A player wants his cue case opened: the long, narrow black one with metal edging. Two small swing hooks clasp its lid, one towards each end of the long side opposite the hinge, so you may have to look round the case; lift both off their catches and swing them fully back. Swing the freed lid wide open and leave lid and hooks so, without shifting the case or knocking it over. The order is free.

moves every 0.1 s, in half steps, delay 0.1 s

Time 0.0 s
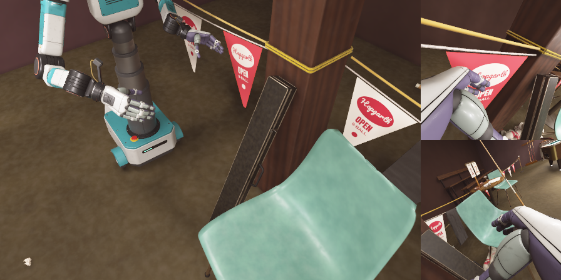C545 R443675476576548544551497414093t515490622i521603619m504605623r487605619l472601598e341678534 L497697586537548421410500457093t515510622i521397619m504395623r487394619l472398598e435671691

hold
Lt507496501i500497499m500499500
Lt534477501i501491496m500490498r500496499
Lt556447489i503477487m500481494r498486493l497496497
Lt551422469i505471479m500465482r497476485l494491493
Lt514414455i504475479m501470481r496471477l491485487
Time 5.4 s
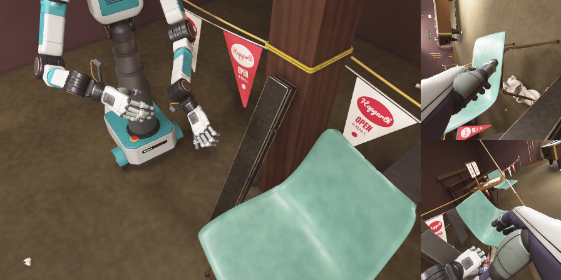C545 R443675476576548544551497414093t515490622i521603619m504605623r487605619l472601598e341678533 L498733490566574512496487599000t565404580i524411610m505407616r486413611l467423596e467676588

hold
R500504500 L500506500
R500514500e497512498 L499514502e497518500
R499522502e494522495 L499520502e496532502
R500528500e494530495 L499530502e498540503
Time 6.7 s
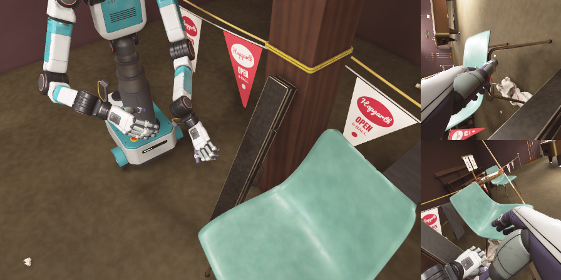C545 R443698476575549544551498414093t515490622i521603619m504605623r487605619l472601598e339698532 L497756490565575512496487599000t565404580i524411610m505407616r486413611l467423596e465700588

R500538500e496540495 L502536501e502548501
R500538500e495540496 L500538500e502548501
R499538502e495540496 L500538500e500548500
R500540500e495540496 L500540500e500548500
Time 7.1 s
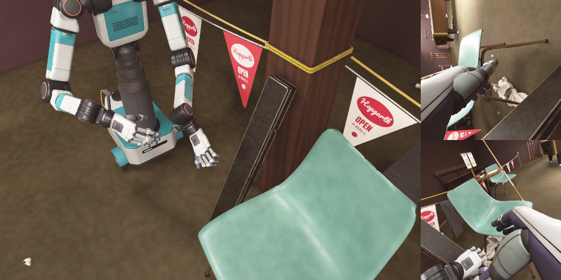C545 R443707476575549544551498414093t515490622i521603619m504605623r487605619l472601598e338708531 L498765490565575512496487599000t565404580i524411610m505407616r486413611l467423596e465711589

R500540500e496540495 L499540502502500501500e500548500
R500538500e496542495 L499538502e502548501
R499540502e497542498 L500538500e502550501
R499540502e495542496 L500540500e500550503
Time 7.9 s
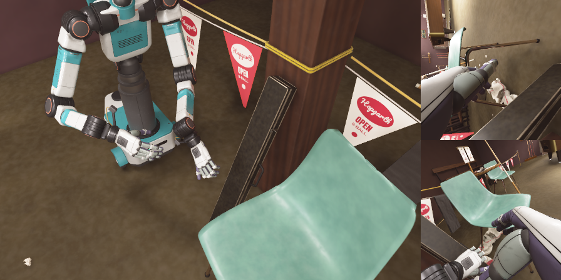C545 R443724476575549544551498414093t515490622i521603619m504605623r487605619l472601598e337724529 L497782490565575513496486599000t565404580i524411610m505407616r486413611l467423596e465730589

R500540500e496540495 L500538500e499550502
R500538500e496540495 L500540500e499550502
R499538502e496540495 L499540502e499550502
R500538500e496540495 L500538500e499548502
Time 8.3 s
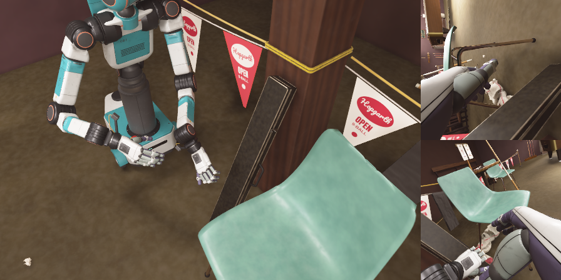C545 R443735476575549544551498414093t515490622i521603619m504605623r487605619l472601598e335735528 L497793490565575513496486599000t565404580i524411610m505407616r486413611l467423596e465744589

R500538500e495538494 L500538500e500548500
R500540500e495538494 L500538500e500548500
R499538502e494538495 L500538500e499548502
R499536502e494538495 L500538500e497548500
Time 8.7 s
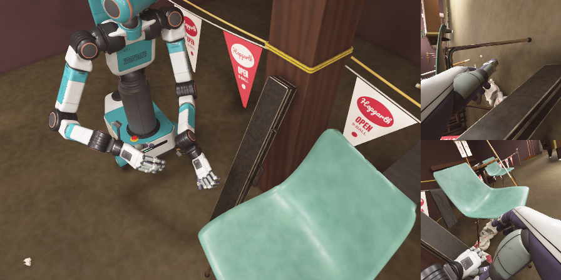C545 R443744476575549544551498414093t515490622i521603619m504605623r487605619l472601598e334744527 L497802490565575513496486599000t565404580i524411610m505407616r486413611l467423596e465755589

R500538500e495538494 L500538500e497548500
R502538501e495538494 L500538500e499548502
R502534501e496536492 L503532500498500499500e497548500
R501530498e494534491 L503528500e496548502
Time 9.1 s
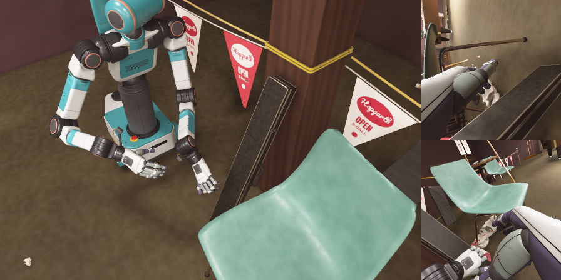C545 R443751476575549544551498414093t515490622i521603619m504605623r487605619l472601598e333750526 L497809490565575513496486599000t565404580i524411610m505407616r486413611l467423596e465763589

R500522500498500499500e493530490 L500522500e497544500
R499514502e493520492 L500516500e496530499
R499506502e492506497 Le493514500
Re494498498 L498500499498500499500
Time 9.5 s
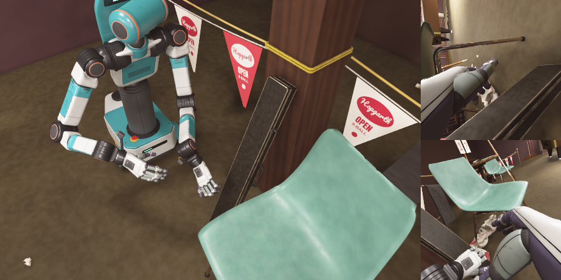C545 R443755475576549544551497414093t515490622i521603619m504605623r487605619l472601598e331756524 L498813490565575512496487599000t565404580i524411610m505407616r486413611l467423596e464772589

hold
hold
hold
L507512490e518496489
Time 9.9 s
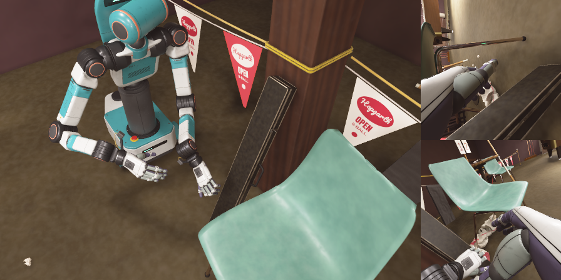C545 R443756476576549544551497414093t515490622i521603619m504605623r487605619l472601598e331756523 L498813490566574512496487599000t565404580i524411610m505407616r486413611l467423596e463772589

L517526478501502498500e540488477
R500500500 L531544466504504498500e554480461
L541558458504504498500e544474448
L551568456502506497500
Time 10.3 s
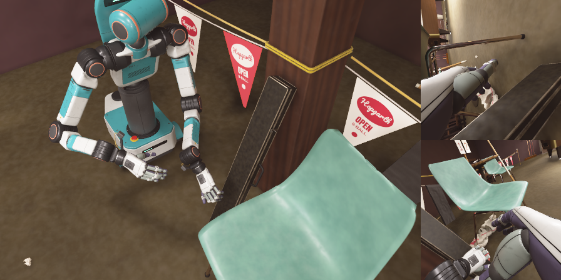C545 R443756476576549544551497414093t515490622i521603619m504605623r487605619l472601598e331756523 L504822483567573513498485599000t565404580i524411610m505407616r486413611l467423596e473768581

L554568455502506497500
L549564464504506498500e522454427
L544556475501506498500e524448428
L540546487500504500500e514450435
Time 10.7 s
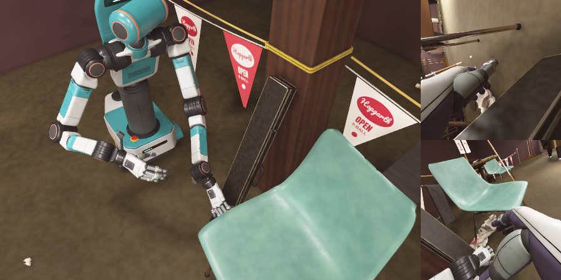C545 R443756476576549544551497414093t515490622i521603619m504605623r487605619l472601598e331756523 L514835476570571512501482598000t565404580i524411610m505407616r486413611l467423596e476761569

L532532497500502500500e501458446
L523518502e496474465
L509506502500502500500e498490486
Le500498497
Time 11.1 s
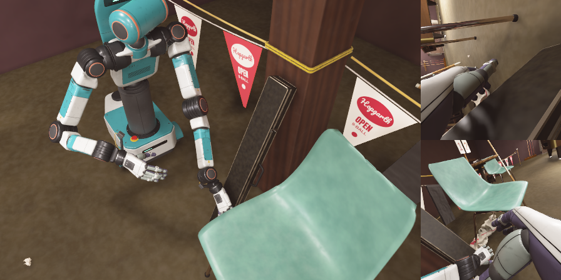C545 R443756476576549544551497414093t515490622i521603619m504605623r487605619l472601598e331756523 L521841475570570511503482598000t565404580i524411610m505407616r486413611l467423596e477752557

hold
hold
L506504505
L516508512e510500503
L524508518e519508514
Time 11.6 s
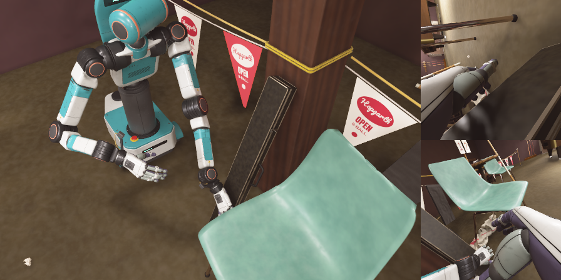C545 R443756476576548544551497414093t515490622i521603619m504605623r487605619l472601598e331756523 L522842475570570511503482598000t565404580i524411610m505407616r486413611l467423596e478752557

L524508521e525514524
L517500518e526516529
L515490514
L510488510i499504500
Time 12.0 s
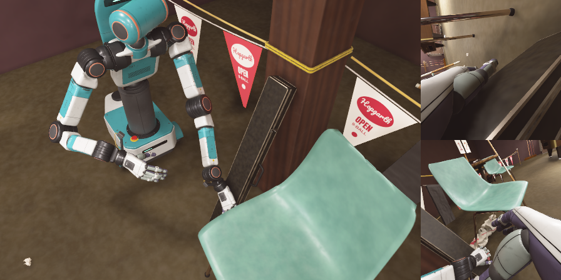C545 R443756476576549544551497414093t515490622i521603619m504605623r487605619l472601598e331756523 L526843479570571511503482598000t565404580i524407610m505407616r486413611l467423596e483755563

Li499505500
Li499506500
hold
Li499506500
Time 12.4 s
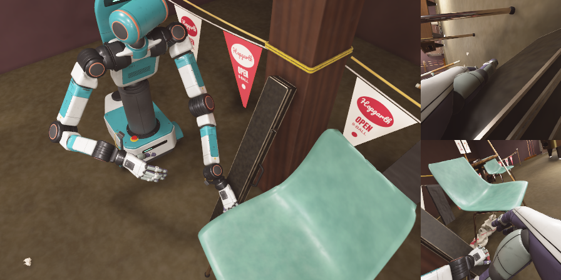C545 R443756476576549544551497414093t515490622i521603619m504605623r487605619l472601598e331756523 L527842480570570511503482598000t565404580i524409610m505407616r486413611l467423596e484755564

hold
hold
Li498505499
hold
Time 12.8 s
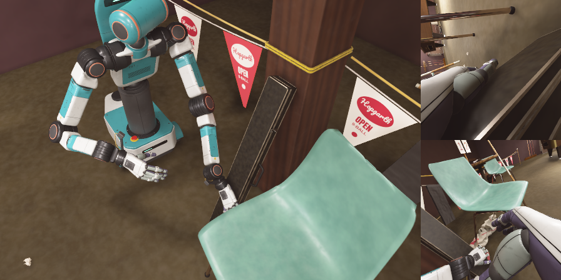C545 R444756476576549544552497414093t515490622i521603619m504605623r487605619l472601598e331756523 L527842480570570511503482598000t565404580i524411610m505407616r486413611l467423596e484755564

R499498502 L502498501500500500500
R497498500 L500498500
hold
Li500503500
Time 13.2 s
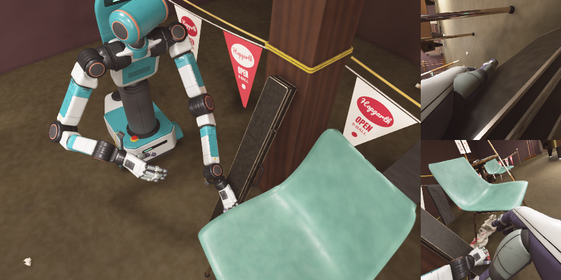C545 R443756476576549544551497414093t515490622i521603619m504605623r487605619l472601598e331756524 L527842480570570512503481598000t565404580i523412609m505407616r486413611l467423596e484755564

L500492500500492500500
L499488502503484500500i500502500
R502498501 L502486504506480499500
L507488508506480499500i499502500
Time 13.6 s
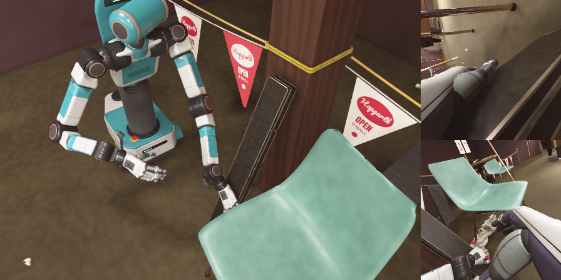C545 R443756476576549544551497414093t515490622i521603619m504605623r487605619l472601598e331756523 L527840480569570518495480598000t565404580i524413609m505407616r486413611l467423596e482753561

L508492509506480499500
L512496511504482498500i499501500
L507496508501490498500
hold
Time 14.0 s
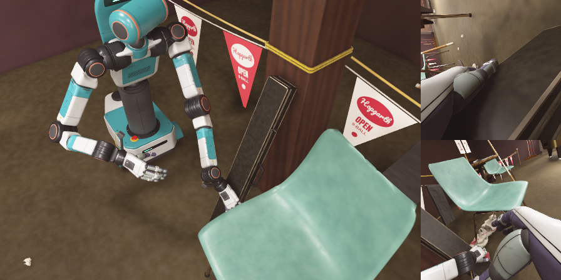C545 R443756476576549544551497414093t515490622i521603619m504605623r487605619l472601598e331756523 L528839482566569529482476596000t565404580i524412609m505407616r486413611l467423596e479750556

hold
R517498500500498500500t500501500i500499501m500498500r500498500l500499501 L495494496
R539496502502494501500t500505500i500496501m500495500r500495500l500497502 L482488487e497492490
R560490503503492502500m500495500 L468480479e498490489
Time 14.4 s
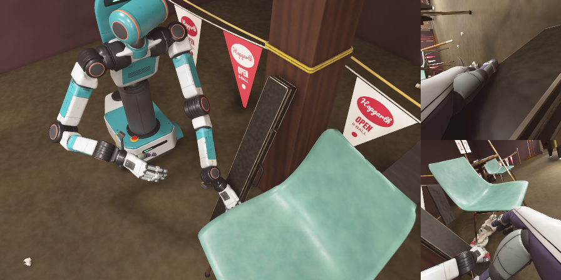C545 R445756476575549544552497415093t515490622i521603619m504605623r487605620l472601599e332757523 L527838482566569530482476595000t565404580i524412609m505407616r486413611l467423596e479750556

R575482506505490504500t500505500i500497501m500495500r500496500l500497502 L458476476i500499500e498494493
R588476509506488505500t500504500m500495500r500496500l500496502 L446472479500502500500e507506508
R594472508506488505500t500504500m500495500r500496500 L434472491500504497500i501498500e515518524
R596468509506488505500t500503500i500497501m500497500r500497500 L425478514499506494500
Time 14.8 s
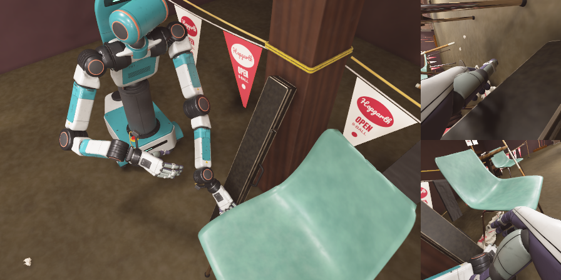C545 R464752478569548554560503420086t515497622i521599620m504597623r488598620l472596601e353759510 L517833477567568529482476596000t565404580i523412609m505407616r486413611l467423596e481751557

R594468511506488505500i500496501 L423486533498508493500
R596470512505486504500t500507501m500498500 L432502554498508493500
R597468510505486504500t500501500i500499500m500499500 L443514570498508493500
R599468511506488505500t500502500 L450522577499508492500e515534566
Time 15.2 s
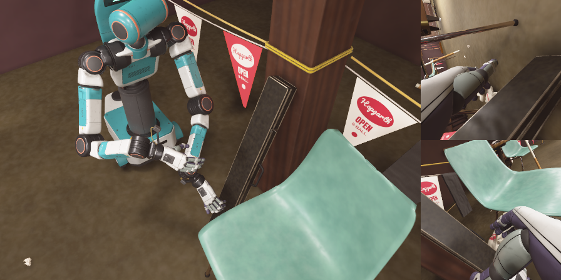C545 R482746480563548562567508426079t515501622i521595621m504595623r488596620l472595602e369756503 L502831483571566524487479597000t565404580i524411609m505407616r486413611l467423596e483758567

R598468513506488505500t500508500i500494501m500498500 L454526578499508492500e510528563
R595468513505488504500t500498499i500499500m500501500 L457528580499508492500e505526564
R594468515505488504500e588452479 L458528583498508493500e499526564
R594472518506488505500t500494500e576434469 L459530582498508493500e492526567
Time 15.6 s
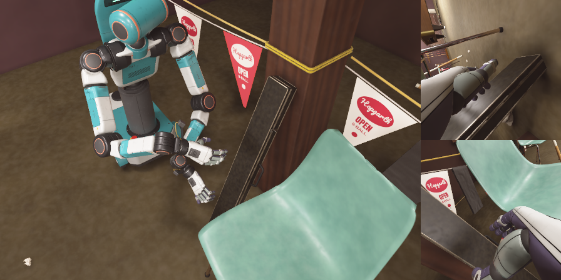C545 R506738484553547571574515435074t515504622i521593622m504594623r488596620l472595602e397746496 L490837502577561518493481598000t565404580i524411609m505407616r486413611l467423596e486766586

R595474516506488505500e576428472 L462530581499510492500e490522563
R596476515506490502500e589434494 L462530581499508492500e492516557
R597480517506490502500 L462528581498508493500e492512551
R589486521505490504500 L465526574499508494500e491510546
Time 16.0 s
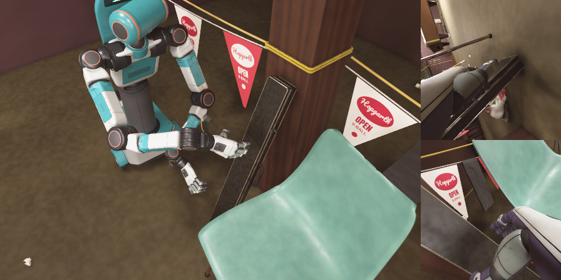C545 R528733488544544578580521444080t515500622i521594621m504595623r488596620l472595602e417730495 L481844520581557511498483599000t565404580i524411609m505407616r486413611l467423596e484770599

R579496524505490504500e580432520 L471524566499506494500e490510537
R559504522505492504500e556440515 L476518549499504494500
R538504513e536458512 L483510532500504497500
R518504506500500500500e517480508 L492504517
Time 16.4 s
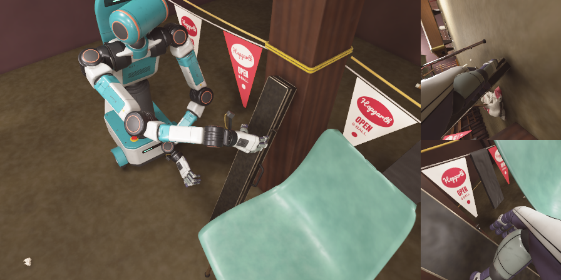C545 R543732494536542583583525451080t515500622i521594621m504595623r488596620l472595602e431717499 L475848533584554507502484599000t565404580i524411609m505407616r486413611l467423596e482771605

Re506496502 L498502506
L500500500501500498500
R500498500500500500500
L500498500
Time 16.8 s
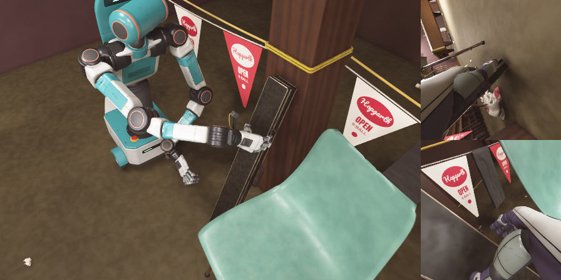C545 R544733494536542583583525451080t515500622i521594621m504595623r488596620l472595602e431717499 L475848534584554506503484599000t565404580i524411609m505407616r486413611l467423596e482771606

hold
hold
hold
R497498500 L500500500
hold
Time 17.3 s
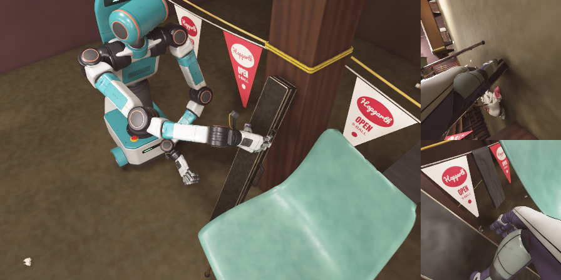C545 R544733494536542583583525451080t515500622i521594621m504595623r488596620l472595602e431717499 L475848534584554506503484599000t565404580i524411609m505407616r486413611l467423596e482771606

hold
hold
R510506513
R519512524e508494506
R523508530e509488502
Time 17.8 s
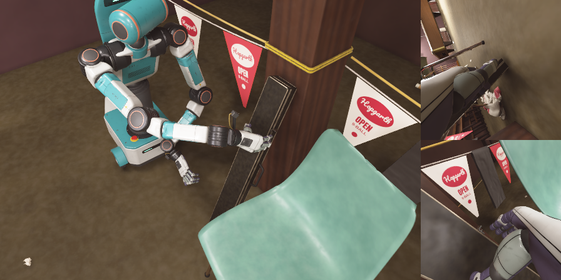C545 R546734496536542583583525451080t515500622i521594621m504595623r488596620l472595602e432716500 L475849534584554506503484599000t565404580i524411609m505407616r486413611l467423596e482771606

R519498524e512484504
R516488519496498502500e512478504
R510478510489496504500e514468501
R512478511484492505500e521458506
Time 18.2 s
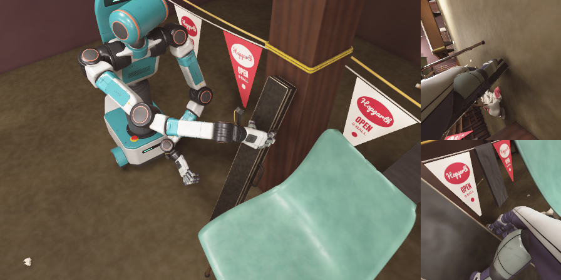C545 R549734500535544583583525451080t515500622i520595621m504595623r488596620l472595602e434713501 L475848534584554506503484599000t565404580i524411609m505407616r486413611l467423596e482771606

R515480514484490505500e530450517
R516488515484488505500e535450526
R516492515484490505500e536456532
R512496511489494502500i502498501e524474525
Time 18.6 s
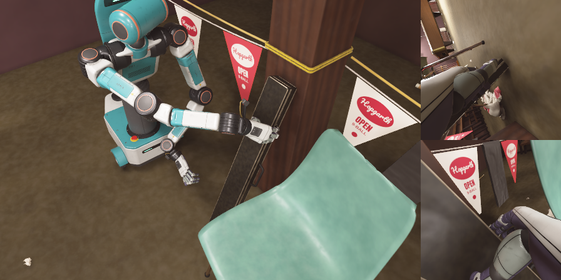C545 R552731503527556578586523454081t515500622i520596621m504595623r488596620l472595602e442701506 L475849534584554506503484599000t565404580i524411609m505407616r486413611l467423596e482772606

R504496508e510492510
R501498508500498500500i503498500e503500502
R501498508i504497500
R500498507501498498500
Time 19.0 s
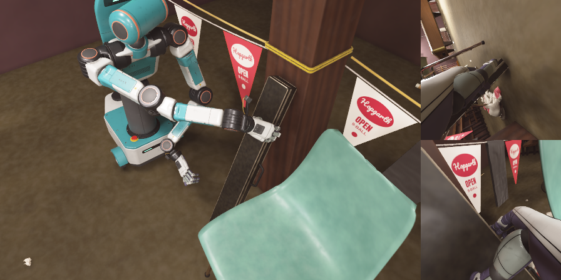C545 R553731503525559576586522454080t515500622i519594621m504595623r488596620l472595602e443700507 L474849534584554506503484599000t565404580i524411609m505407616r486413611l467423596e482771606

R494502501506500495500i504495501
R488506493513500492500t500501500i503486503m500498500r500499500
R486512492514502491500t500500499i501487502m500499500r500496500l500497501
R486516492513502492500t500501500i499491501m500499500r500499500l501500500e476524479
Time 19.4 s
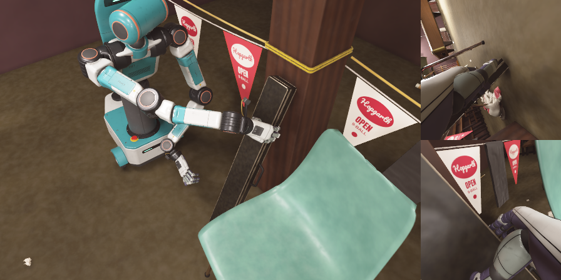C545 R552731502528554580586522455076t515500622i522588623m504594623r488595620l472595602e439705503 L475849534584554506503484599000t565404580i524411609m505407616r486413611l467423596e482771606

R490514493512502494500t500504500i499502500m500496500r500497500l500498501e485514486
R495510496508502496500m500495500r500496500l500499500e489512492
R492508497504502495500t500504500l500497501e484514488
R489502494500502493500i499501500m500499500l500497501e477514480
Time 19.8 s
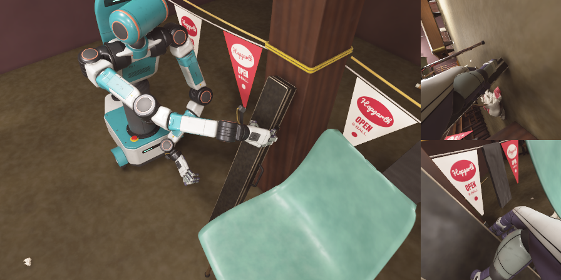C545 R550734501532546583587521455070t515504622i522586623m504590623r488591620l472592603e436707500 L475849534584554506503484599000t565404580i524411609m505407616r486413611l467423596e482771606

R482498491496502485500t500509500i499497500m500498500e460520467
R472498487495502476500t500516499i499492501m500496500e442530457
R465498486494502471500t500499500i500502500m500499500e436542459
R463498490493502470500t500494500i500505499m500501500
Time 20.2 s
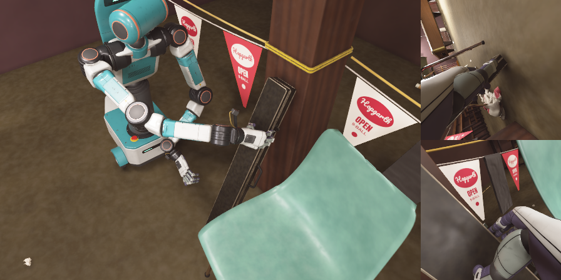C545 R547734499538544581588510453059t515512622i521585623m504588623r488590620l472590604e428711494 L475849534584554506503484599000t565404580i524411609m505407616r486413611l467423596e482771606

R462496491490504467500i500506499
R460496493488506466500
R461496498490506467500i500501500
R462496501490506467500i500499500
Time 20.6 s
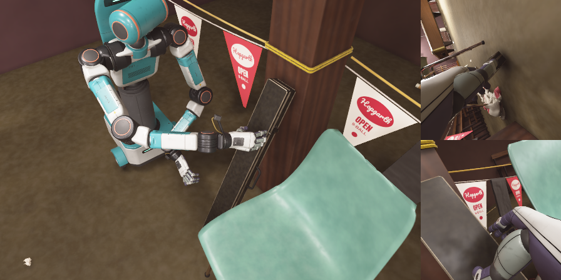C545 R539733496551539577586485451067t515507622i521590623m504589623r488590620l472590604e414723489 L475848534584554506503484599000t565404580i524411609m505407616r486413611l467423596e482771606

R462498504487506468500
R462498507486508469500
R462498511484508471500
R462498514482508471500
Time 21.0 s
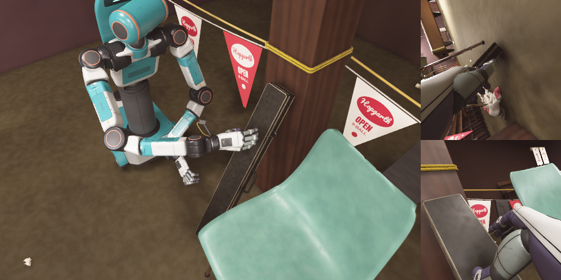C545 R531733497564533570576460449067t515506622i521589623m504589623r488590620l472590604e403738492 L475849534584554506503484599000t565404580i524411609m505407616r486413611l467423596e482771606

R463500520482510471500
R464500525483512472500
R466500529482512474500
R468500533479512474500
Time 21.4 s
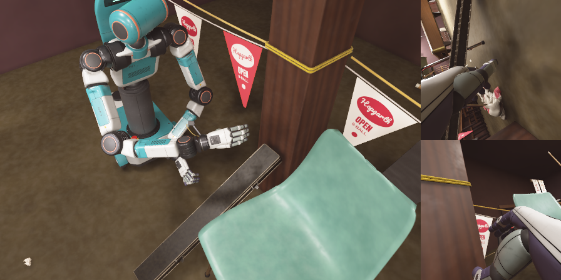C545 R522733501577526559559436451067t515506622i521589623m504589623r488590620l472590604e394756506 L475849534584554506503484599000t565404580i524411609m505407616r486413611l467423596e482771606

R468504536479514474500e485554574
R471506538480514477500t500499500i500501500m500501500r500501500l500501500e487550580
R474516541484516485500t500497500i500502500m500503500r500502500l500502499e486546582
R478530543490516490500t500499500i500501500m500501500r500501500l500501500e482540581
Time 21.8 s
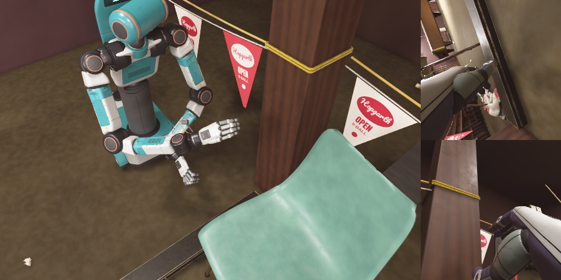C545 R515734508587520546541419457069t515506622i521590623m504589623r488590620l472591604e390767523 L475849534584554506503484599000t565404580i524411609m505407616r486413611l467423596e482771606

R485540546495516496500t500496500i500503499m500504500r500504500l500503499e483534580
R493544550498516499500t500498500i500501500m500502500r500502500l500501500e488528583
R505542554500516500500t500495500i500504499m500505500r500505500l500503499e500522587
R516538549502516501500t500500499i499500500m500499500r500500499l501500500e509514579
